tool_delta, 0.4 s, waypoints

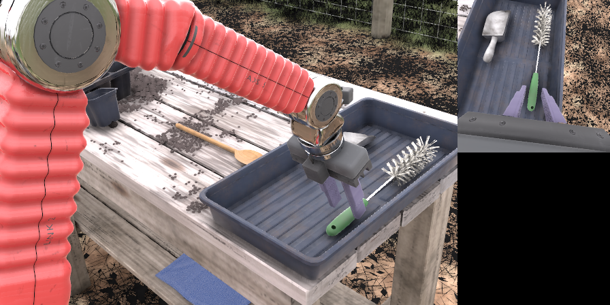R 170 595 798, 30 92 27, 69 0 -73, 41. Camera 1543, -3 51 86, 100 7 0

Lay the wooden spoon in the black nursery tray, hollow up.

R532460435509494479500
